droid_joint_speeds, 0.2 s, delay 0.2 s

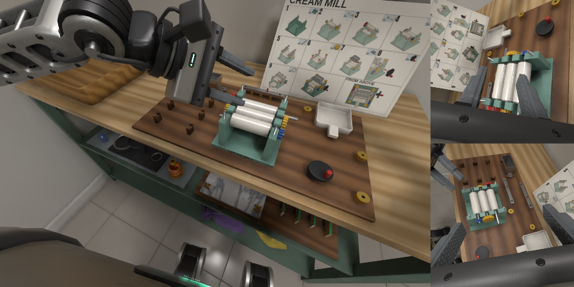R joints 90 56 -39 108 -72 89 -18, 420 -173 1146, 40 64 -66, 92 -31 26, 110. L joints 85 58 -70 136 -102 47 -35, 386 39 1004, 43 -74 -51, -65 13 -75, 43. Torso joints 297. Base. Head 14 50. Camera 115 19 1166, 62 16 -77, 24 -97 0

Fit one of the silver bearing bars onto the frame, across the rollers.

[0.00, 0.01, 0.00, 0.00, 0.01, 0.00, 0.00, 0.00, 0.00, -0.01, 0.00, 0.00, 0.00, 0.00, 0.00, 0.61, 0.000, 0.000, 0.000, -0.47, 0.00, 0.00]
